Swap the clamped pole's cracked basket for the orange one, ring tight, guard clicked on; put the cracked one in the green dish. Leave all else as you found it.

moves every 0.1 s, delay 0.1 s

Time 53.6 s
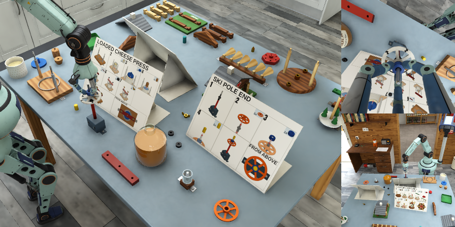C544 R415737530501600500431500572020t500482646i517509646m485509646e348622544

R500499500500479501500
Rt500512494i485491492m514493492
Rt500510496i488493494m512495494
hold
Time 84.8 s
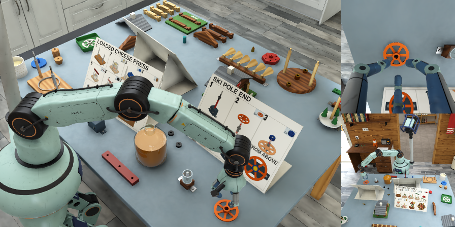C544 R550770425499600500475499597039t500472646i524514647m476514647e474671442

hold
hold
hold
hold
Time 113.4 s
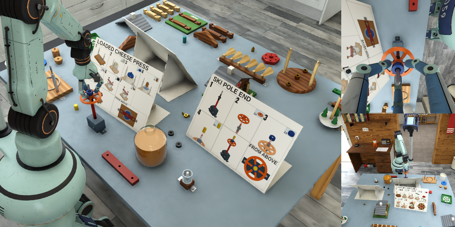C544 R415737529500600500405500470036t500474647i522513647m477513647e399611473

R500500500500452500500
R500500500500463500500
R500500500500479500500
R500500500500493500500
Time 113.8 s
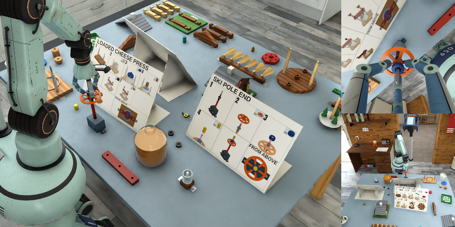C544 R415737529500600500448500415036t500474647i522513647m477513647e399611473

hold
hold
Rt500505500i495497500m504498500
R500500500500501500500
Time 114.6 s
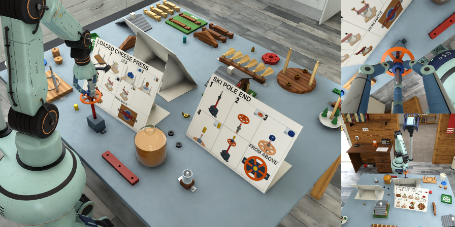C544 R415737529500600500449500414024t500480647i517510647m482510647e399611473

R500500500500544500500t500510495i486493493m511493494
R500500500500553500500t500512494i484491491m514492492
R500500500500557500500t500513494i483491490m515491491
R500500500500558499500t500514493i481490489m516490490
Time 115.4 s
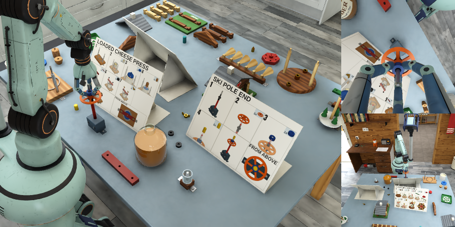C544 R415738529500600500414500551020t500482646i516509646m484509645e399611473

R500499500500559499500
R500499500500558499500
R500500500501558500500
R500499500501558500500
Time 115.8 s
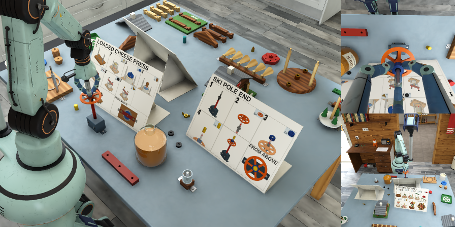C544 R415738529500600500485500599020t500482646i515509646m484509645e399611473

R500499500500559500500
R500500500500558500500
R500499500500558499500
R500499500500558499500
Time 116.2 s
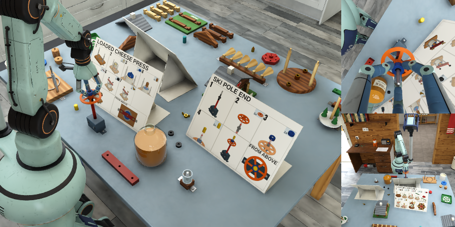C544 R415738529500600500567500574020t500482646i515509646m484509645e399611473

R500500500500558500500
R500499499501558500500i482489489m517490490
R500499499500559499500
R500500500500559500500
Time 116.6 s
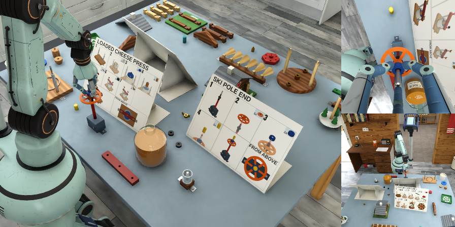C544 R415738529500600500600500496020t500482646i516509646m484509645e399611473

R500499500500558500500
R500499500500558499500
R499500500500558499500
R500499500500557500500
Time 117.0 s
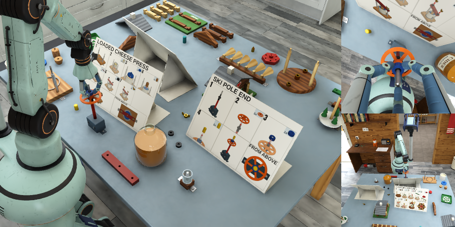C544 R415738529500600500560500420020t500482646i516509646m484510645e399611473

R500499500500549500500
R499499500500537499500
R500499500500520499500
R500499500500507500500
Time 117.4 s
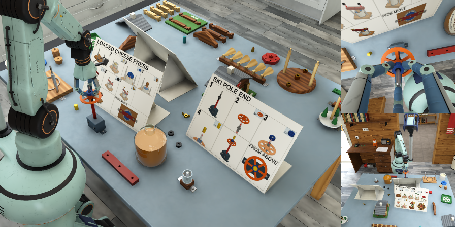C544 R415738529500600500499500400020t500482646i516508646m484510645e399611473

Rt500512495i483491491m514491493
Rt500509496i486493493m510493495
hold
Rm511493494
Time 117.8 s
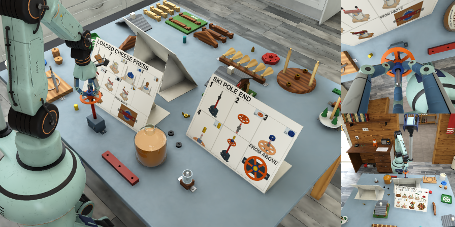C544 R415738529500600500496500400021t500481646i516509646m484510646e399611473

hold
R499499499
hold
Rt500511495i485492492m512493494
Rt500513494i483491490m514492492
Rt500514493i481490489m516491491
Rt500507497i490495495m508495496
R499499500500499500500t500499500i500500501m499500500
R499499500500491500500t500498500i502501500m498501500
R500499500500478500500t500496500i503502500m496502500
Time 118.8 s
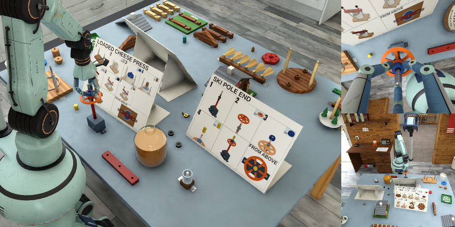C544 R415738529500600500499500400023t500480646i517509647m483510646e399611473

R500499500500463500500t500494500i505503499m495503500
R500500500500451501500i506503499
R500500500500444501500i504502500m497502501
R500500500500442500500
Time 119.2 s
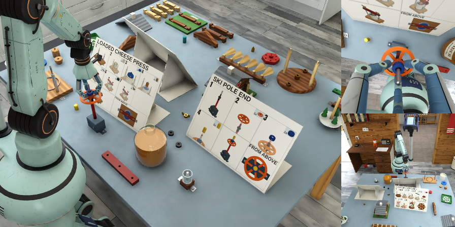C544 R414737529500600500557500418035t500474646i522512646m479512646e399611473

R500500500500442500500
R500500500500442500500m499500500
R500500500500442501500
R500500500499442501500
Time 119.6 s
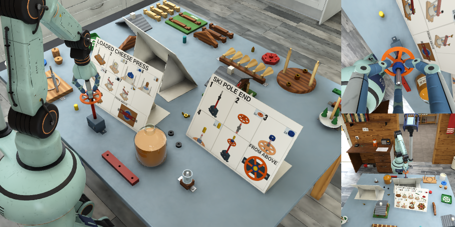C544 R414737529500600500600500491037t500474646i524513646m477513647e399611473

R500500500499441500500
R500500500500442500500
R500500500500442501500
R501500500500442501500
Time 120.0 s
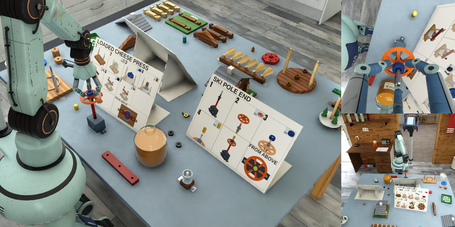C544 R414737529500600500570500571037t500474646i524513646m477513646e399611473

R500500500500442500500
R500500500500442500500
R500500500500442500500
R500500500499442500500
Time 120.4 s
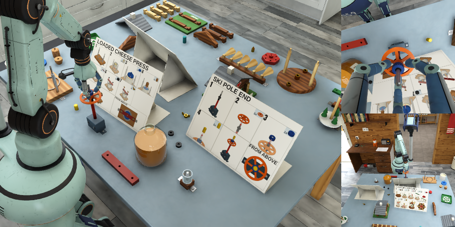C544 R415737529500600500490500599037t500474646i524513646m477513646e399611473

R500500500499442500500
R500500500500442501500
R500500500500442501500
R500500500500441500500
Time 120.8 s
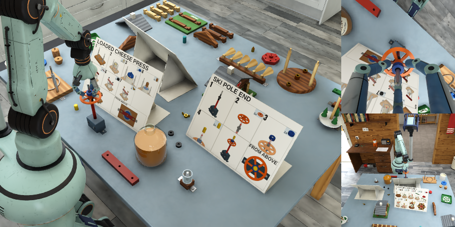C544 R415737529500600500417500555037t500474646i524513646m477513646e399611473

R500500500500441500500
R500500500500442500500
R500500500500443500500
R500500500500441500500
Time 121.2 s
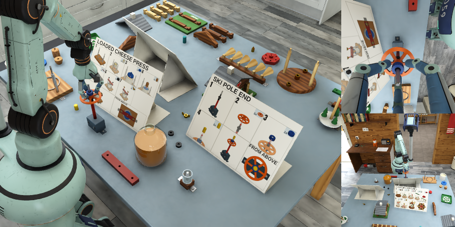C544 R415737529500600500404500471037t500474646i524513646m477513646e399611473

R500500500500447500500
R500500500500457500500
R500500500500470500500
hold
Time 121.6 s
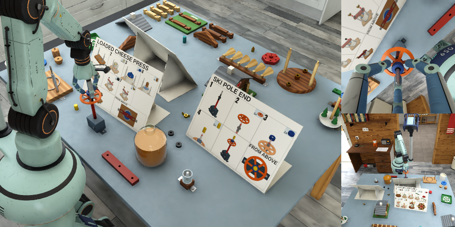C544 R415737529500600500448500415037t500474646i524513646m477513646e399611473

R500500500500497500500
hold
hold
R500500500500501500500t500504500i496498500m504498500
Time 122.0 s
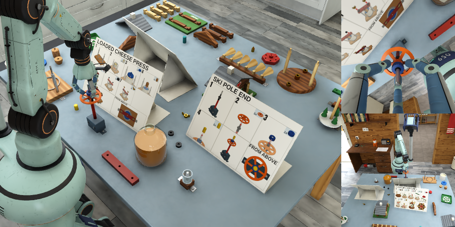C544 R415737529500600500454500411037t500474646i524513646m477513646e399611473

hold
R500500500500501500500t500504500i496498500m504498500
R500500500500503500500t500504500i496498500m504498500
R500500500500515500500t500504500i496498500m504498500
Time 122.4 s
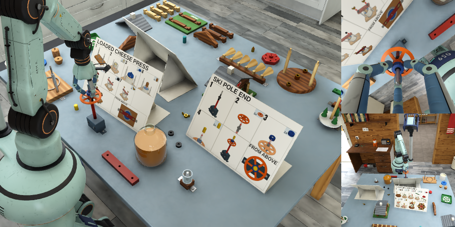C544 R415737529500600500452500412028t500478646i520511647m481511646e399611473

R500500500500530500500t500502500i498499500m502499500
R500500500500544500500t500503499i495498498m505497498
R500500500500553500500t500509495i487494493m512493493
R500500500500557500500t500515493i481490489m518488489
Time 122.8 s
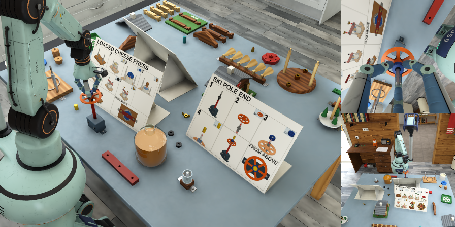C544 R415737529500600500415500447023t500480647i517509646m484510646e399611473

R500500500500558500500t500515493
R500500500500558499500
R500500500500558499500
R500499499500559500500
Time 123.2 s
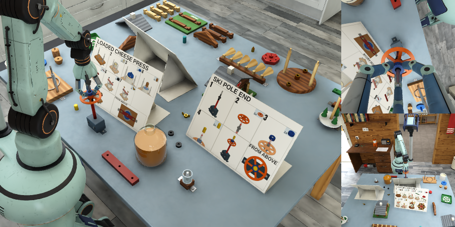C544 R415738529500600500405500531021t500481646i516509645m484509646e399611473

R500499499500558500500
R500500500500559500500
R500500500500558500500
R500499499500558500500
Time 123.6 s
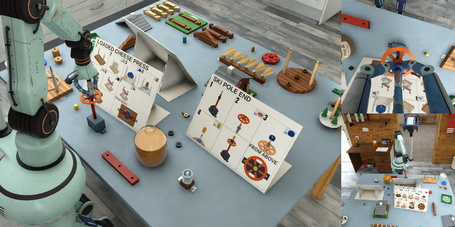C544 R415738529500600500464500593021t500481646i516509645m484509646e399611473

R500499499500558499500
R499500499500559499500
R499500500501558500500
R500499500501557500500
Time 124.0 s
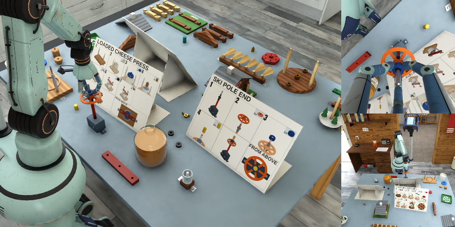C544 R415738529500600500549500587020t500482646i516509645m484510646e399611473

R500499499500558500500
R499500500500559500500
R499499500500558500500
R500499499500559499500
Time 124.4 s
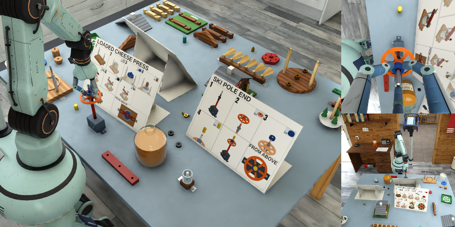C544 R415738529500600500598500518020t500482646i516509645m484510646e399611473

R500500500500558499500
R499499500500558500500
R500499499500558500500
R499500500500558499500
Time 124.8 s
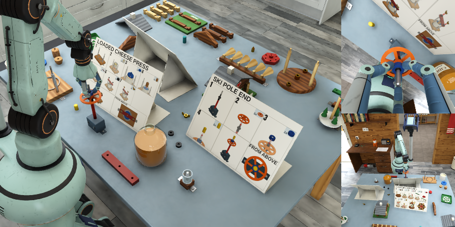C544 R415738529500600500576500435021t500482646i516509646m485509646e399611473

R499499500500557499500
R500499500501548500500
R500500500500537500500
R500499500500521500500
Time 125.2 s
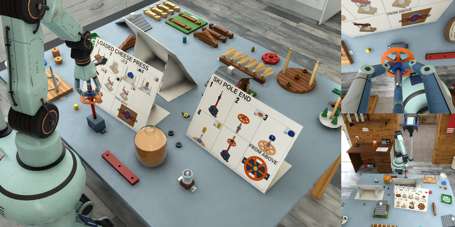C544 R415738529500600500509500400021t500482646i516509646m485509646e399611473

hold
hold
Rt500510495i487492493m513491492
R499499500500497500500t500504499i495497498m504497498
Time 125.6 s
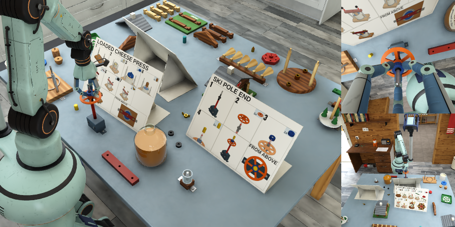C544 R415738529500600500497500400021t500482646i516509646m484509646e399611473

R499499500500486500500t500499500i501501500m499501500
R500500500500473500500t500497500i503501500m497502500
R500500500500460500500t500495500i504502500m496503500
R500500500500451500500
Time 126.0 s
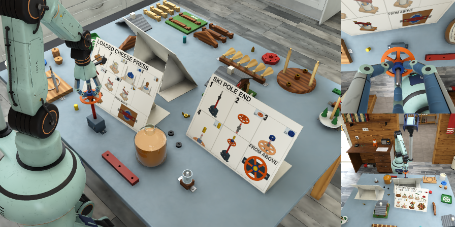C544 R415738529500600500525500403026t500479646i518511646m482510646e399611473

R500500500500447500500m497502500
R500500500500447500500t500498500i502501500m498501500
R500500500499447500500i502501500m498501500
R500500500499446500500
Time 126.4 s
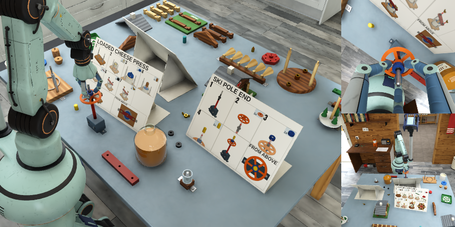C544 R415738529500600500587500450033t500475646i521512646m479513646e399611473

R500500500500446501500t500499500
R500500500500447501500
R500500500500447500500
R500501500500447500500
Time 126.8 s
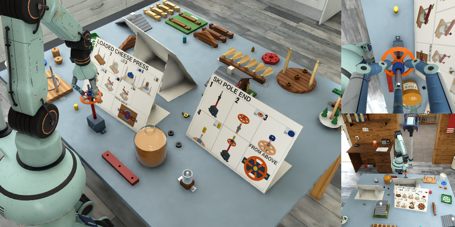C544 R415738529500600500596500529036t500474646i522513646m478513646e399611473

R500501500500447501500
R500500500499447501500
R500500500500447500500
R500500500500447500500
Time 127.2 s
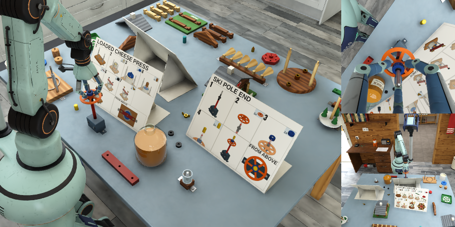C544 R415738529500600500545500589036t500474646i522513646m478513646e399611473

R500500500500447500500m499500501
R500500500500446500500
R500500500499447500500
R500500500499449500500
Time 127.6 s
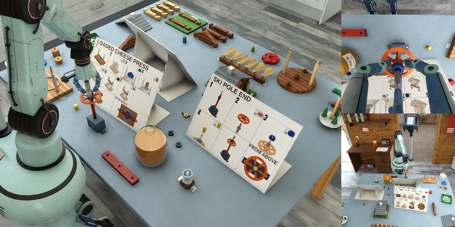C544 R415738529500600500467500594036t500474646i522513646m477513647e399611473

R500500500500456500500
R500500500500466500500
R500500500500481500500
R500500500500494500500
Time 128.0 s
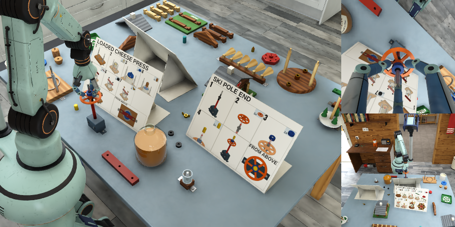C544 R414738529500600500419500559036t500474646i522513646m477513647e399611473

hold
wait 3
R500501500
hold
hold
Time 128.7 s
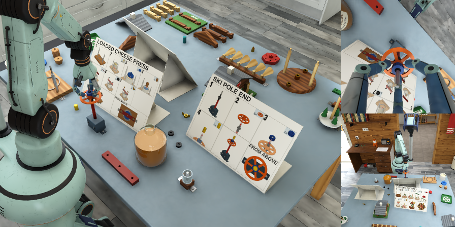C544 R414738529500600500418500558036t500474646i522513646m477513647e399611473

hold
Rt500504501i497498501m505497500
hold
Rt500505500i496498500m505497499
R500500500500501500500t500506500i495497500m505497500
Rt500504498i495498498m504497498
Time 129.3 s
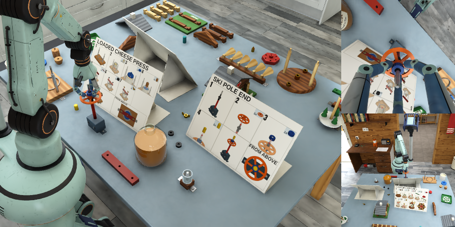C544 R414738529500600500418500558028t500478647i520511647m481511647e399611474

R500500500500503500500t500510496i488493494m512493494
R500500500500514500500t500512494i485492492m516491491
R500500500500527500500t500514493i484491490m518489489
R500499500500540500500t500515493i482491490m518488489
